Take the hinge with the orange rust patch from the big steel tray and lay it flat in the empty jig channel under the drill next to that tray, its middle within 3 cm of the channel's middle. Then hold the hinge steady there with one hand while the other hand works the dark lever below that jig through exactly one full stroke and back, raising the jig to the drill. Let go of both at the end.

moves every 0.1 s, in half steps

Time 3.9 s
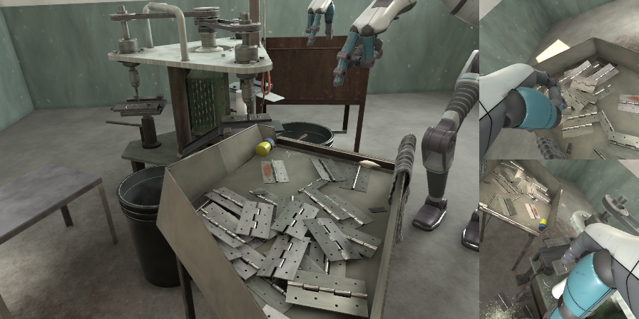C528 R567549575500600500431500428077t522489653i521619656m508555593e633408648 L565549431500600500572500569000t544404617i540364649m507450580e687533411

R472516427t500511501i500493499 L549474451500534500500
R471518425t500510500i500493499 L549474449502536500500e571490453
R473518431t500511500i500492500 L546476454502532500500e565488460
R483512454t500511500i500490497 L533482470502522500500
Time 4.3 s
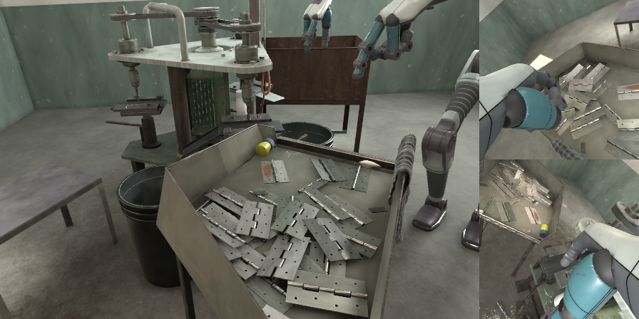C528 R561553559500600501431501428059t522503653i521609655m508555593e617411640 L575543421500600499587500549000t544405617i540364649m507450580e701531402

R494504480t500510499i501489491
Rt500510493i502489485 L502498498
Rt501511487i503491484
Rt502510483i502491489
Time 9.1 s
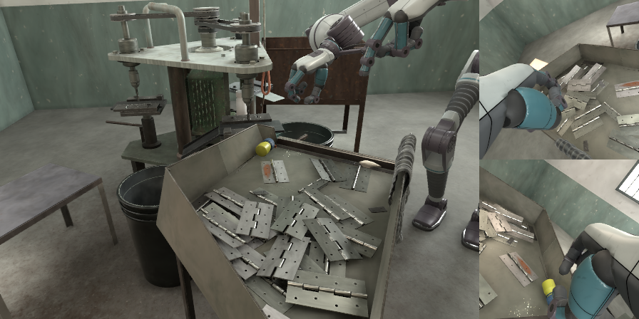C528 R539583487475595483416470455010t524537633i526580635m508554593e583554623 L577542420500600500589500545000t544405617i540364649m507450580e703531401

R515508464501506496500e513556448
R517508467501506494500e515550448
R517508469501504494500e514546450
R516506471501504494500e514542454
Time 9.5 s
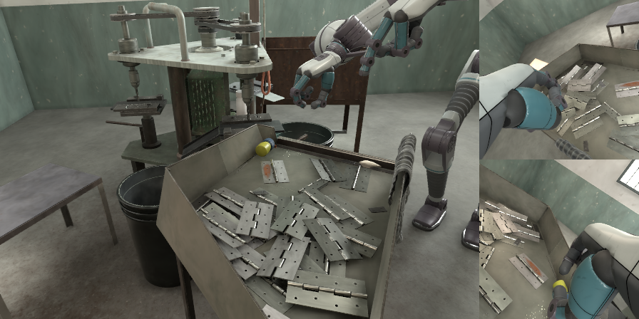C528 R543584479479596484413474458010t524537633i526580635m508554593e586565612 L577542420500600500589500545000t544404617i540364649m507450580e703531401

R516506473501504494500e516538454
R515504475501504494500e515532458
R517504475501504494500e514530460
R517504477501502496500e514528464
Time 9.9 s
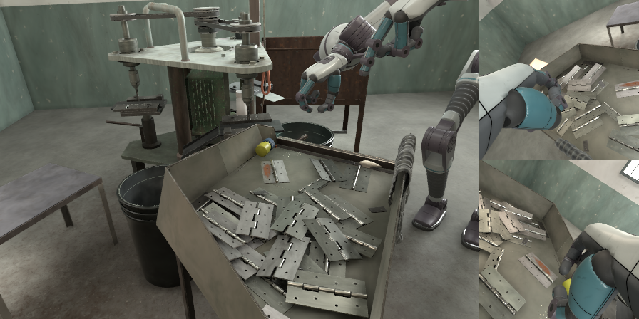C528 R547585473483597486411479461010t524537633i526580635m508554593e589573603 L577542420500600500589500545000t544405617i540364649m507450580e703531401

R514504480501502496500e513524468
R513504484501502496500e510520471
R511502486501502496500e510516473
R511502486501500496500e509514477
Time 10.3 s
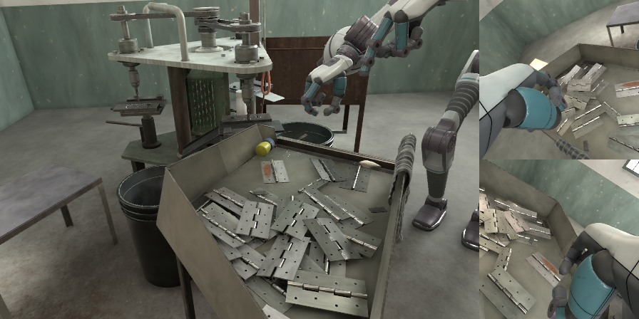C528 R550586470486598487409482462010t524537633i526580635m508554593e592577596 L577542420500600500589500545000t544405617i540364649m507450580e703531401

R508500489501500496500e508510481
R508500491e505508485
Re504506489
R503500496
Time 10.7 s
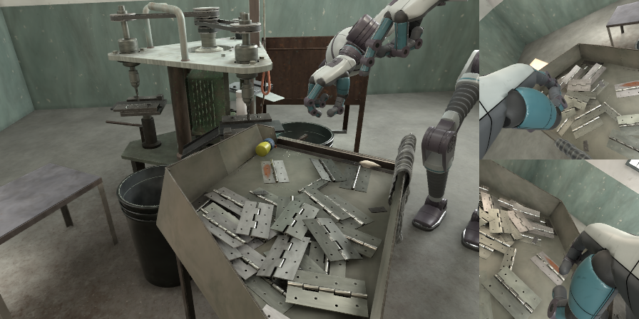C528 R551586468488598487409484462010t524537633i526580635m508554593e593579593 L577542420500600500589500545000t544405617i540364649m507450580e703531401

R500500498
hold
hold
R487508495500506498500
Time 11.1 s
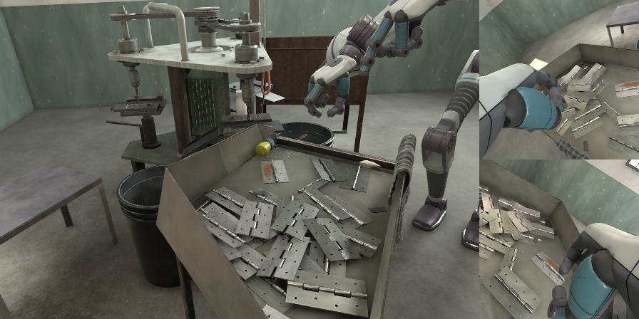C528 R551586467488598487409484462010t524537633i526580635m508554593e593580593 L577542420500600500589500545000t544405617i540364649m507450580e703531401

R469516490503512496500
R455526483506516493500
R443532480506520493500
R431538476506524493500e492498441
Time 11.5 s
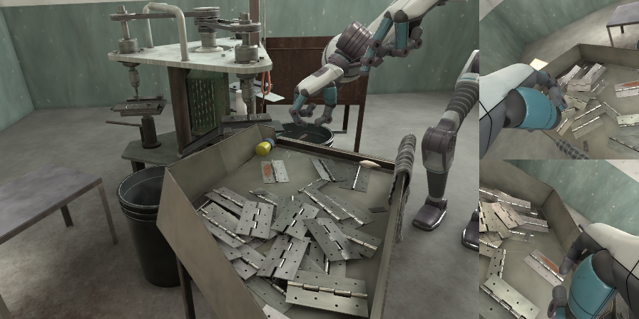C528 R541593464491599492404490474010t524537633i526580635m508554593e593581584 L577542420500600500589500545000t544405617i540364649m507450580e703531401

R422542474506526491500e489494432
R420542471506526491500e493492427
R426540473506526493500e494488427
R437532479505524495500e494488438
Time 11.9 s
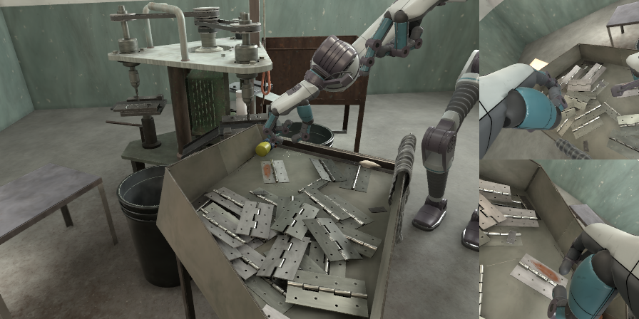C528 R525602458498600498400498493010t524537633i526580635m508554593e591579568 L577542420500600500589500545000t544405617i540364649m507450580e703531401

R448526483505518497500
R464520486502512498500
R477512493500508498500
R488504498500504500500
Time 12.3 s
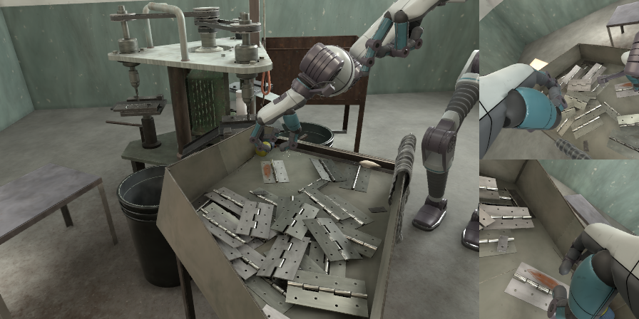C528 R518605456501600500400501502010t524537633i526580635m508554593e590577559 L577542419500600500589500545000t544405617i540364649m507450580e703531401

R496502499
hold
hold
R501514496
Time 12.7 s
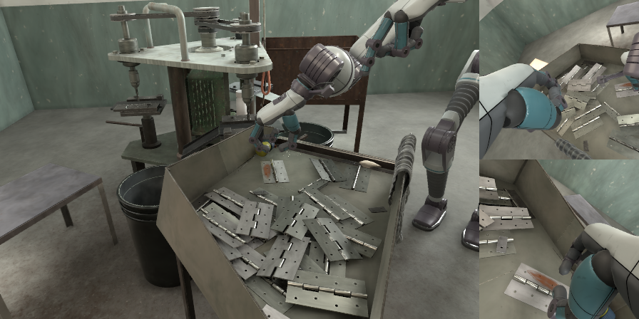C528 R517606456500600500400500502010t524537633i526580635m508554593e590577559 L577542419500600500589500545000t544405617i540364649m507450580e703531401

R502528490
R503542486
R502550488
R504548493500498502500
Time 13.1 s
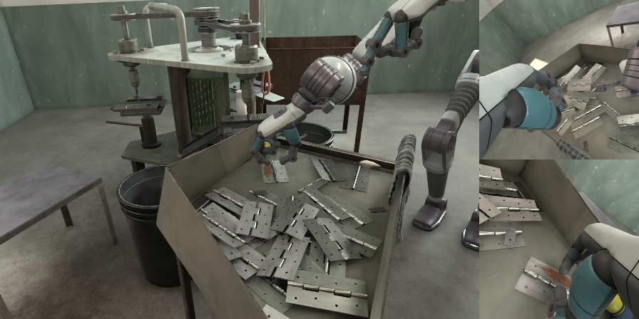C528 R518615453500600500400500502010t524537633i526580635m508554593e593579557 L577542420500600500589500545000t544405617i540364649m507450580e703531401

R501538496
R500524498
R500516500e499500504 L500500500
hold
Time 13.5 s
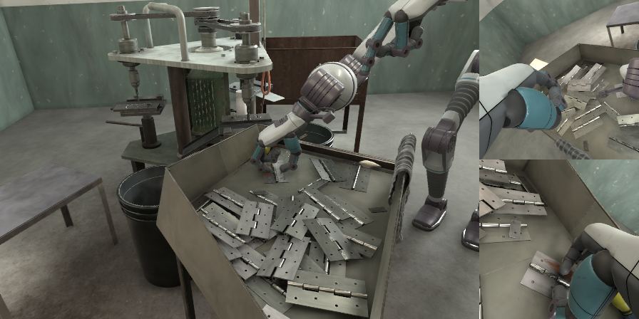C528 R518620453499600500400499501010t524537633i526579635m508554593e594580558 L577542420500600500589500545000t544405617i540364649m507450580e703531401

hold
hold
Rt500503500i500497501
Rt500505500i500496501
hold
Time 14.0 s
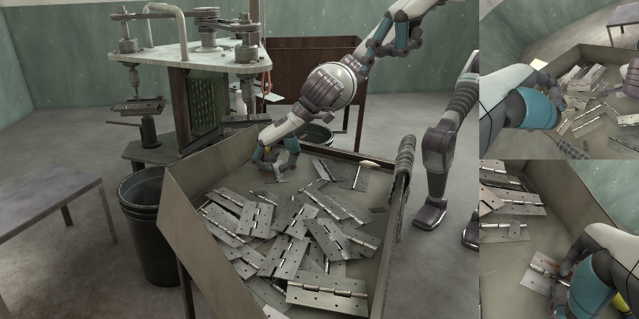C528 R518620453499600500400499501005t524540633i526576635m508554593e594580558 L577542420500600500589500545000t544405617i540364649m507450580e703532401

Ri500496500
Rt500502500i500496500
Rt500502500i500496501
Rt500503500i500496501
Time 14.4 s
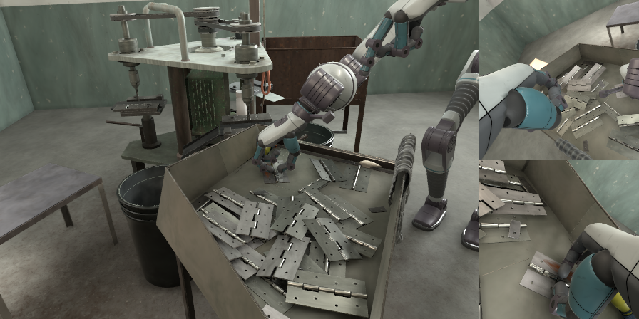C528 R518620453499600500400499501000t524543633i527571635m508554593e594580558 L577542420500600500589500545000t544405617i540364649m507450580e703532401

Rt500504500i500501501
Rt500504500
Rt500504500
Rt500504500
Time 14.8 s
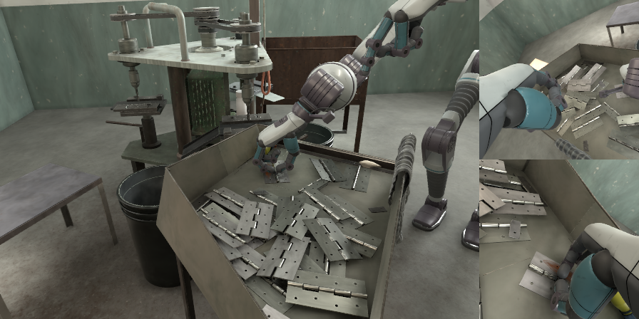C528 R518620453499600500400499501000t524547633i527571635m508555593e594580558 L577542420500600500589500545000t544405617i540364649m507450580e703532401

Rt500504500
Rt500499500i500500501
Rt501503498i501496499m500500498
Rt501507495i501492496m500499496
Rt502510494i502490495
R502500500m500500496
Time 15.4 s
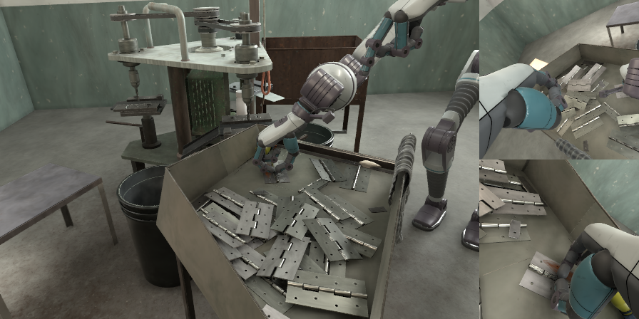C528 R518620453499600500400499501000t524548633i527571635m508554590e594580558 L577542420500600500589500545000t544405617i540364649m507450580e703532401

R502494500t502511494m500500496
R500482500i501490495m500500496
R500468500m500500496
R500458500m500500496
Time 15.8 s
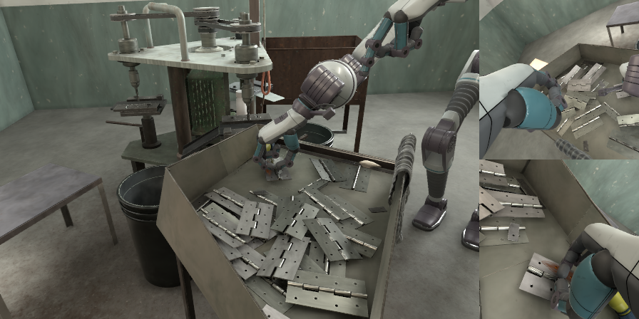C528 R518617453499600500400499501000t524548633i528570635m508554585e593579558 L577542420500600500589500545000t544405617i540364649m507450580e703531401

R500452500
R500456500m500500496
R500466500
R500480500
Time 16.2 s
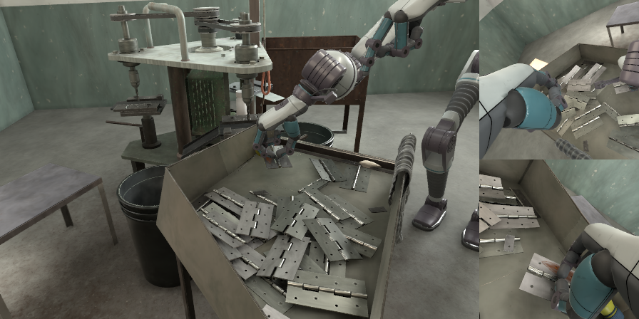C528 R518608453499600500400499501000t524548633i527571635m508554580e591577557 L577542420500600500589500545000t544405617i540364649m507450580e703531401

R500492500m500502498
R500498500
hold
hold
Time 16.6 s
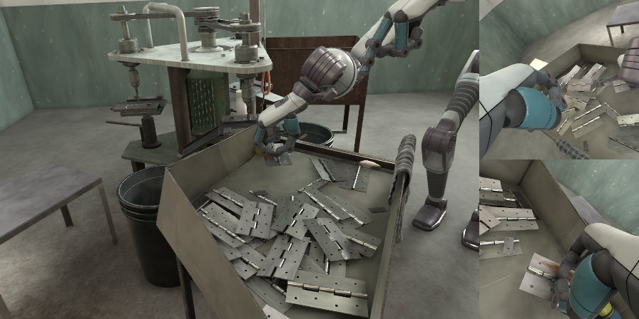C528 R518607453499600500400499501000t524548633i527571635m508556578e591577557 L577542420500600500589500545000t544405617i540364649m507450580e703532401

R503496507500504500500 L500500500496510501500
R507492516500508500500 L500500502493518503500
R510490522500514500500e500502510 L502500502491524504500
R513486527500518500500 L504500503491530506500
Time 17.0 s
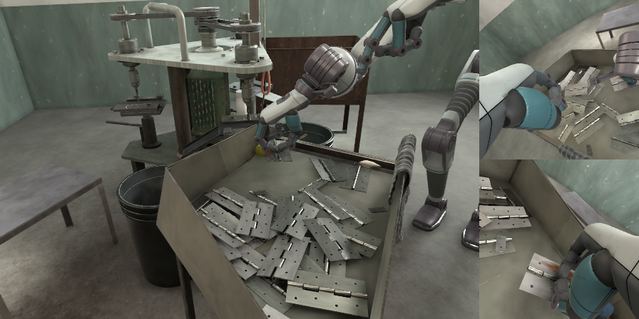C528 R520605456499600500400499509000t524548633i527571635m508556578e591577558 L577542420497600495595504531000t544404617i540364649m507450580e705532400

R515484536500522498500 L502500500490532508500
R518482540500524498500 L502500500488534508500
R517480544502528500500 L502500502489534506500
R521484547502528500500 L504500503491532506500
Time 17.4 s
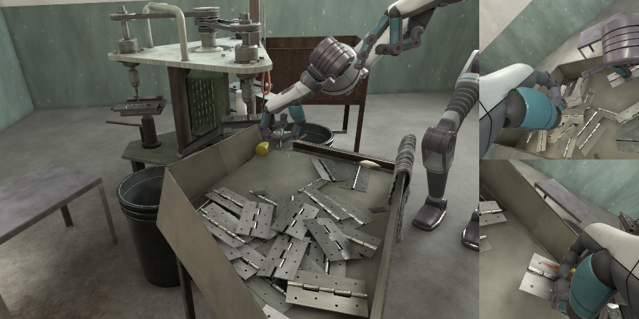C528 R524601466499600499404499528000t524548633i527571635m508556578e593580561 L577542420490599487599511505000t544405617i540364649m507450580e710532398

R521486547502528498500 L504502501491532506500e525498489
R519488547502528498500 L502502500491532506500
R517492538502524500500e506506509 L502500500493528507500
R513494527500520500500e520514494 L502500498493522505500
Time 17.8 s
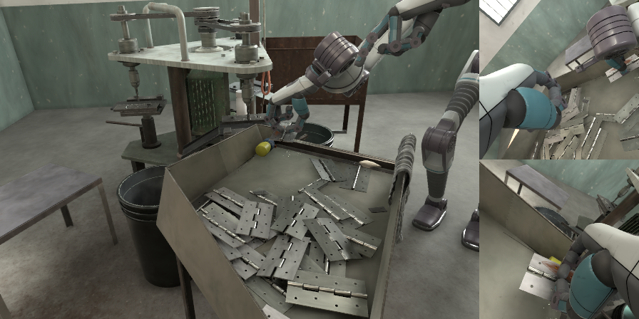C528 R528599475499600499411499545000t524548633i527571635m508556578e595582563 L578542420482597483597515482000t544405617i540364649m507450580e715532396

R508492520500516500500e565544452 L502500498493518503500
R512498529502518498500e604566423 L500502502493520505500
R518502542502526498500e613560417 L497506504493526507500
R521502549502530500500e606544422 L490510508491532506500
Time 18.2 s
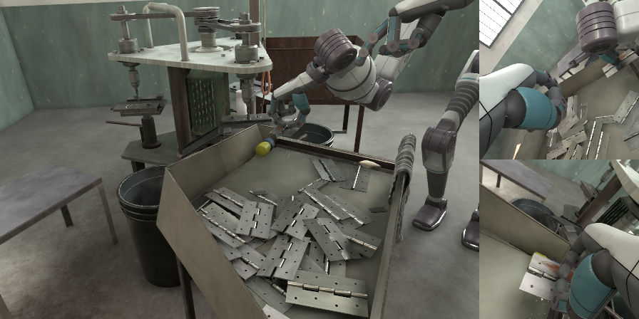C528 R530598482500600498419501559000t524548633i527571635m508556578e614593550 L577543420475595481592517464000t544405617i540364649m507450580e717532395

R522500551504530501500e595530428 L483514511489532506500
R522498550504530501500e581518435 L476520516489532506500
R521498547504530501500e569510441 L469526520491534506500
R521500547504528501500e560504447 L462530525491534506500
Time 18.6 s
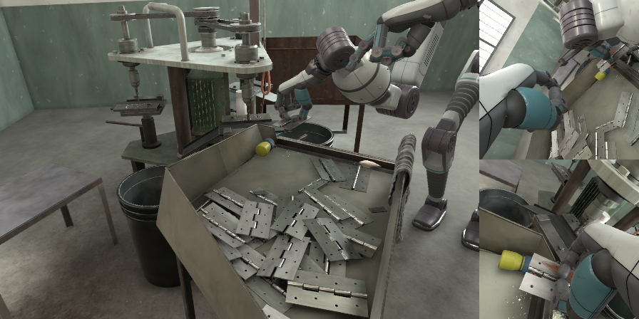C528 R535598493500600498434501575000t524548633i527571635m508556578e632598536 L570548424466592481579516441000t544405617i540364649m507450580e714534397

R521500547504530501500e553500452 L460536525489532506500
R521498547504530501500e547496452 L456536528488532508500
R521496547502530500500e542494456 L453540529488532508500
R521498547502528498500e535492458 L451542531489534506500
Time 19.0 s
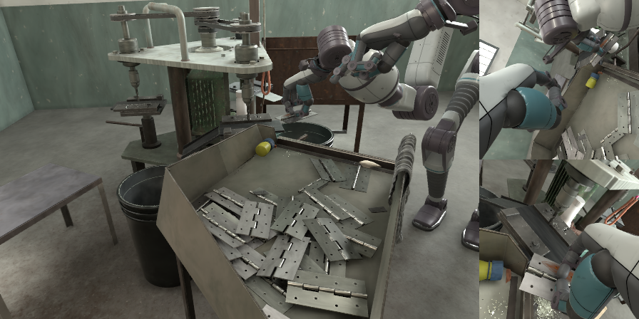C528 R540597503499600499452501588000t524548633i527571635m508556578e643598526 L560556430457589482561514422000t544405617i540364649m507450580e705537402

R517500548502528498500e528490463 L449542530489534506500
R510502549502530498500e521488468 L449542530488532508500
R502506551502530500500e510488473 L451542531488532508500
R491512553502530500500e495490483 L451540529489532506500
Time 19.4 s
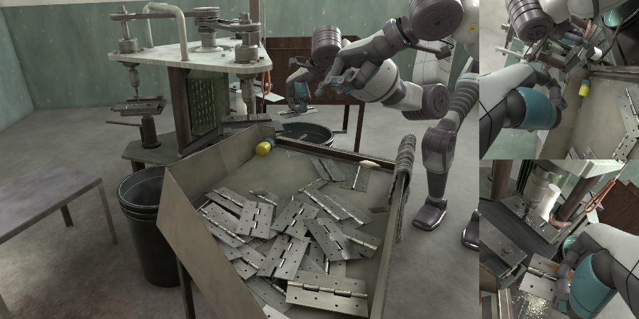C528 R541598514499600499473501596000t524548633i527571635m508556578e647595519 L549565437449585487538509408000t544405617i540364649m507450580e694539409

R479518555502528498500e482490490 L452538527489532506500
R469522553502528498500e470490498 L456534526488534508500
R463526550502526500500e464490505 L461532523488534508500
R463524543502522500500 L465528519489530506500
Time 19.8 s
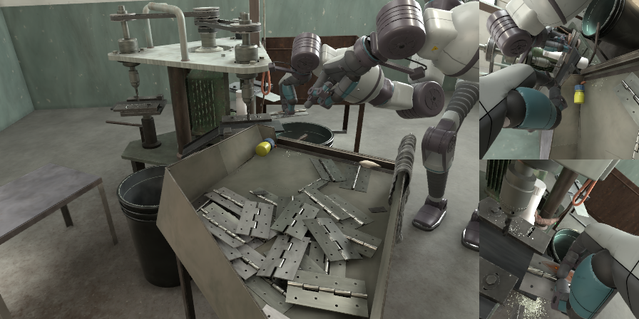C528 R534604525500600500493500600000t524548633i527571635m508556578e642593518 L539573443442581494513502401000t544405617i540364649m507450580e682540418

R466520538500516500500 L470522516489526506500
R474514529500512500500 L479518514491522504500
R481510521502510502500 L486510507493518503500
R489506512502506502500 L493506505495512503500
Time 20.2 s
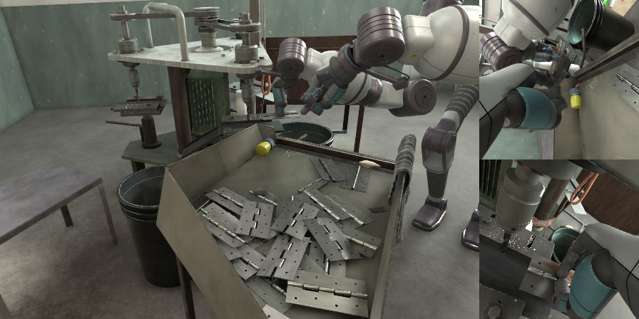C528 R529607531500600500502500600000t524548633i527571635m508556578e636592520 L534576445439579499497497400000t544405617i540364649m507450580e674538424

R495502505500502500500 L498502502
L500500500
hold
hold
R498506498 L500500500
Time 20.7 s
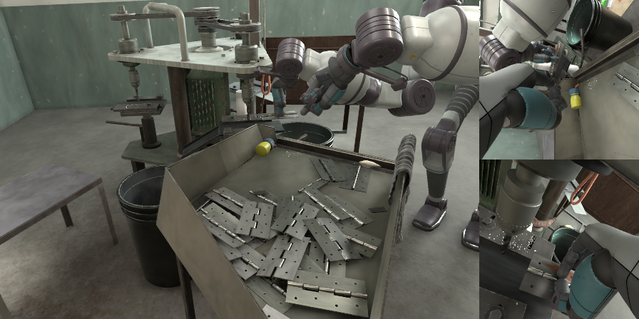C528 R528607531500600500502500600000t524548633i527571635m508556578e635592520 L534576446438579499496496400000t544405617i540364649m507450580e673538425

R493512496e496504511
R491516496e490506518
R489518496e490506516
R489518496e491504514
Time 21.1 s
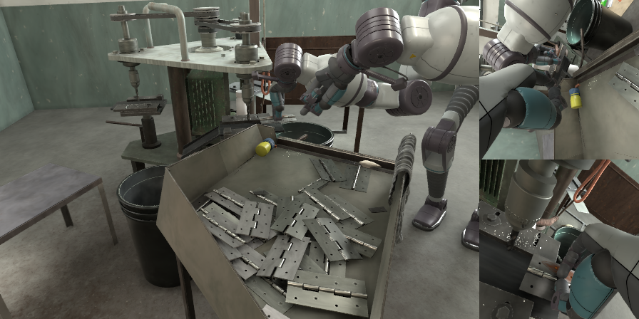C528 R526611530500600500502500600000t524548633i527571635m508556578e633593523 L534576446438579499497496400000t544405617i540364649m507450580e673538425

R488516498e491504514
R490514498e491504513
R490512500e494502511
R492510498e494502511
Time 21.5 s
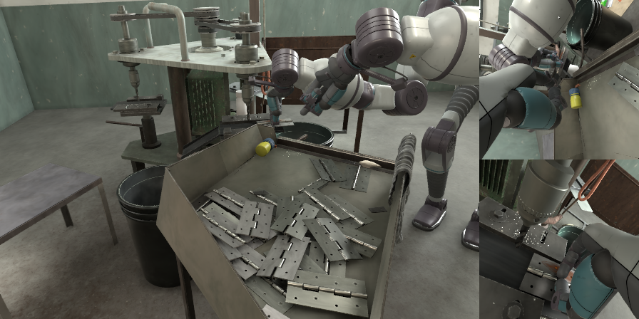C528 R524614530500600500502500600000t524548633i527571635m508556578e631593526 L534576446438579499497496400000t544405617i540364649m507450580e673538425

R494508499e494502509
R496504499
hold
hold
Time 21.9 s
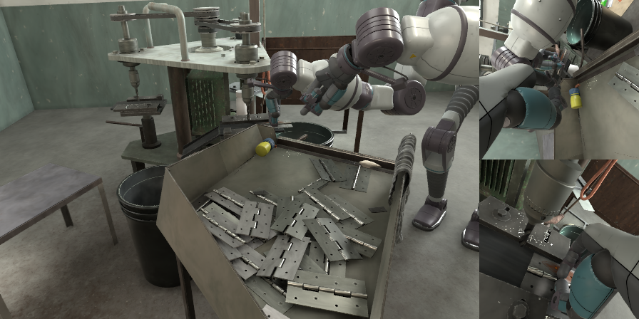C528 R523615530500600500502500600000t524548633i527570635m508556578e630593527 L534576446438579499497496400000t544405617i540364649m507450580e673538425

hold
Rt502506497i501495497
Rt500501500i500499500
Rt500499500i500501500
hold
Rt500498500i500502500
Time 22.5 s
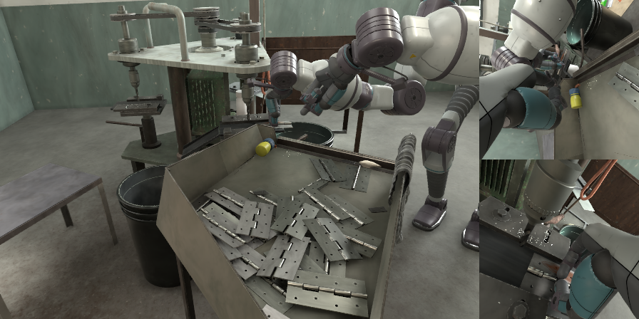C528 R523615530500600500502500600000t524547634i527570635m508556578e630593527 L534576446438579499497496400000t544405617i540364649m507450580e673538425

Ri500503500
Rt500495500i499507501m500500501
Rt500493500i498511501m500499506
Ri498512501m500500507
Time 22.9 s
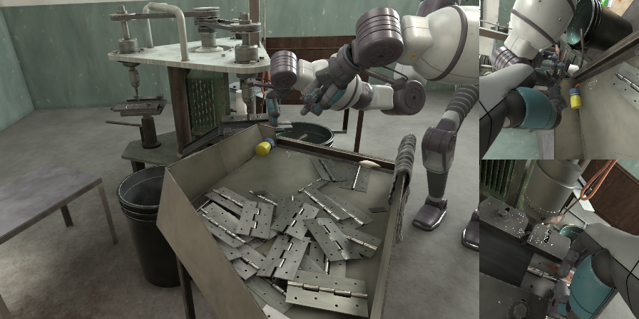C528 R523615530500600500502500600002t524543634i527573634m508556580e630593527 L534576446438579499497496400000t544405617i540364649m507450580e673538425

Ri498511502m500500507
Ri498509502m500500507
Rt501499500i499506502m500499506
Rm500499506
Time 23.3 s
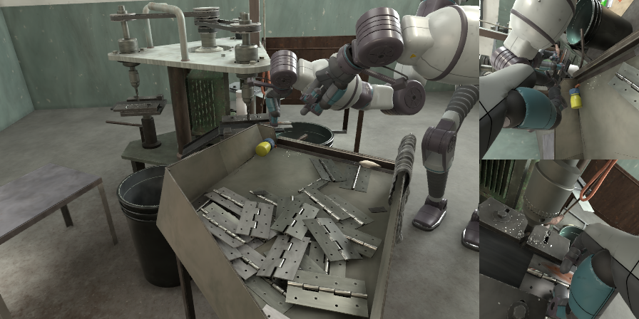C528 R523615530500600501502499600010t524539634i526582635m508555589e630593527 L534576446438579499497496400000t544405617i540364649m507450580e673538425

Ri499502502
Ri499501502
Ri500500502
R500502502i500500501
R500496502i500499501
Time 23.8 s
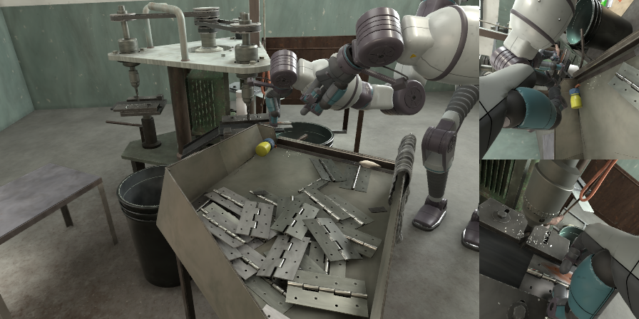C528 R523615530500600501502499600009t524538634i526582636m508554593e630593527 L534576446438579499497496400000t544405617i540364649m507450580e673538425

R510492502498498502500
R524488503499498506500i500498500
R540488502500496510500i501497499
R551492502500492512500e560534527
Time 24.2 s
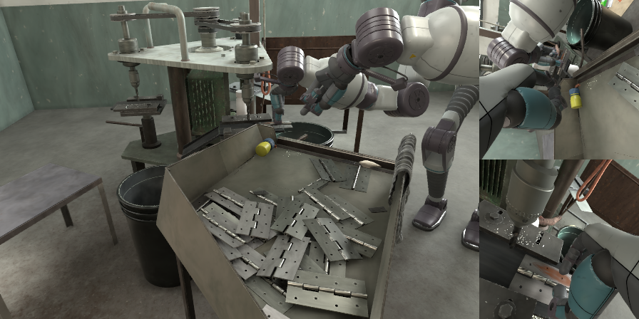C528 R528612530495600500500500600009t524538634i526580636m508554593e636596527 L534576446438579499497496400000t544405617i540364649m507450580e673538425

R556498503500492512500e561538541
R560504506500492510500e560538545
R556508505501492506500e557532542
R546516503501494504500e545524540
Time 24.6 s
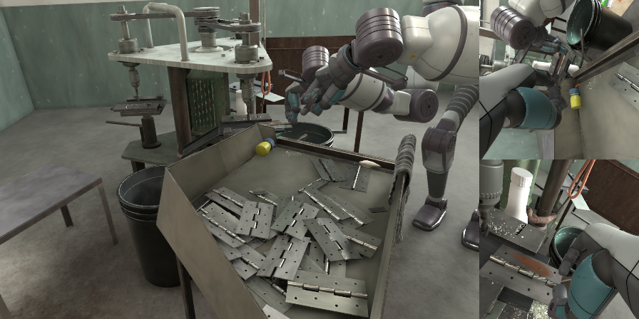C528 R540613532487599499494500600008t524538634i527579636m508554593e649604537 L534576446438579499497496400000t544405617i540364649m507450580e673538425

R531522500499496504500e532518535
R516526501e517514528
R502520500e500506518
R486510499500500498500e484498509
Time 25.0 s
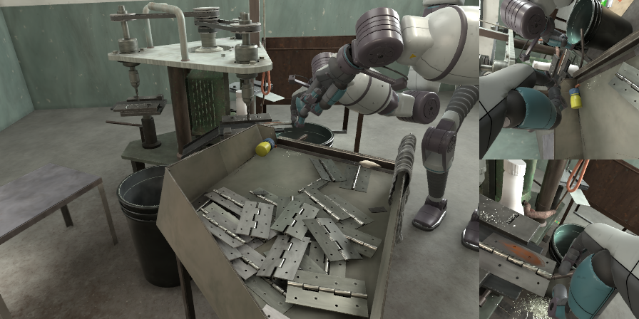C528 R544617532485599499492500600008t524538634i527579636m508554593e654607543 L534576446438579499497496400000t544405617i540364649m507450580e673538425

R476502497e474496505
R474500499e473496503 L499502504
R474500499i500499500e475496503 L498504508
R476500497e477494503 L497506514
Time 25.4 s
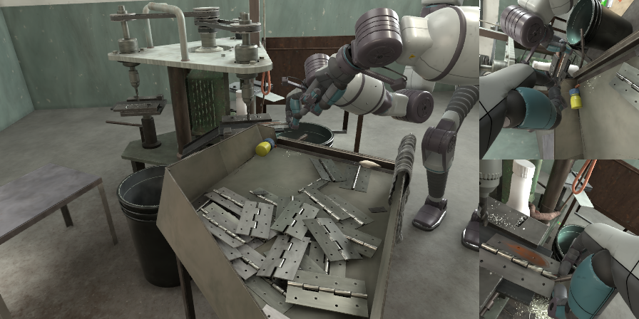C528 R539618531486599499492500600008t524539634i527578636m508554593e648606544 L534577446438579499497496400000t544405617i540364649m507450580e673538425

R480500498e481496502 L496508520498502500500
R484500499 L496508528
R494500501500498500500i500500499 L495512534
R510496502500496500500 L494514538
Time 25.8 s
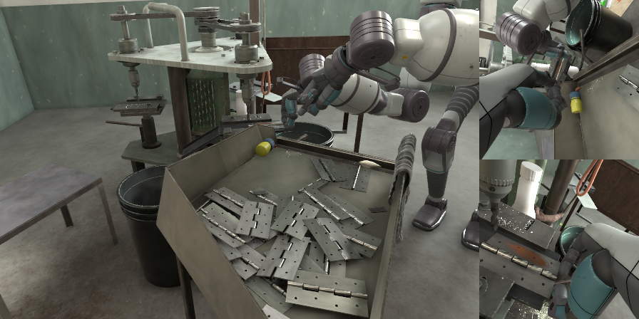C528 R536618531486599499492500600007t524539634i527578636m508554593e645605544 L533579452438579499496495400000t544405617i540364649m507450580e672540427

R525498505498490500500e523512525 L493516544
R535500509496484501500e532518541 L494518550
R533506519494480501500 L493520556
R525512530490476498500 L489522563502502500500
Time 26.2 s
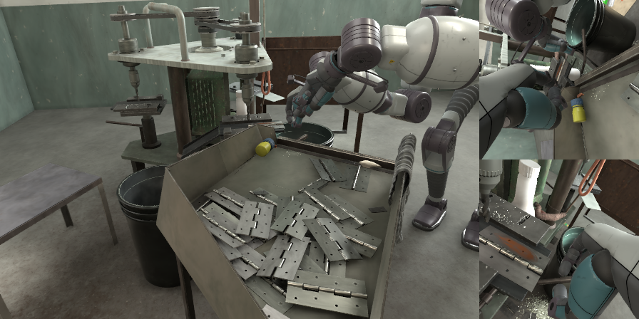C528 R542618533486599495481502598007t524539634i527578635m508554593e652609552 L531583463439579499496495400000t544405617i540364649m507450580e670543431

R517516536486472497500e534518564 L488524567e486500520
R514518540484470497500e531516578 L490526569e484484507
R514518542484468499500e534514574 L489524571e483474505
R514518540484470499500e538510565 L489526571500502500500e478472508
